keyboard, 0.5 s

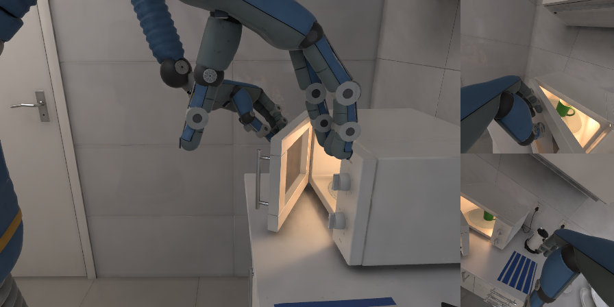R 38 123 421, 0 100 0, 100 0 0, 154, tips 26 -17 196, 37 167 199, 7 168 200, -22 168 194. L 121 258 895, 62 72 -32, -51 6 -86, 29, tips 28 -49 195, 41 -103 198, 11 -104 197, -18 -65 102. Camera 1319, 0 33 94, 100 1 0

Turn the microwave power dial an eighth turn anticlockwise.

L> d55 f1 s24 k6 q13 l8 z18
